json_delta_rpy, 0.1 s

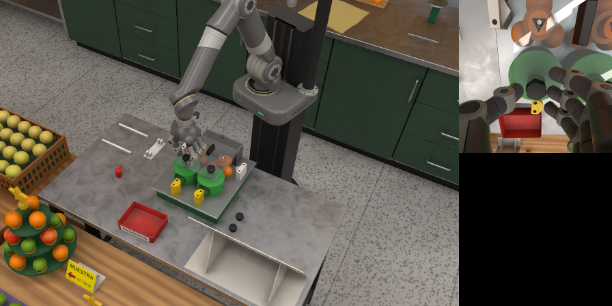R 525 16 206, 0 0 -100, -25 97 0, 35, tips 0 -30 176, 30 28 178, 0 28 178, -30 26 178. Base. Camera 1385 1008 1572, -52 -46 -72, -69 72 4

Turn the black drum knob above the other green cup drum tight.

{"arm": {"position": {"x": 0.0, "y": -0.4, "z": -2.3}, "rotation": {"roll": 0.0, "pitch": 0.1, "yaw": -0.6}, "grip": 0.17, "thumb": {"thumb_x": 0.0, "thumb_y": 2.7, "thumb_z": 0.0}, "index": {"index_x": 0.0, "index_y": -3.0, "index_z": 0.0}, "middle": {"middle_x": 0.0, "middle_y": -3.6, "middle_z": 0.0}, "ring": {"ring_x": 0.0, "ring_y": -4.2, "ring_z": 0.1}}}
